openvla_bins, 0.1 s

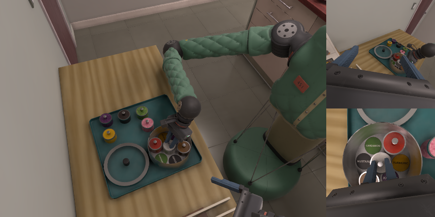R 29 148 978, -33 73 60, -60 -65 46, 22. L 111 236 578, -82 -19 54, 50 -69 52, 110. Camera 950, -1 -57 -82

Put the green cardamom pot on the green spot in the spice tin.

128 123 121 128 128 128 50 128 128 128 128 128 128 255
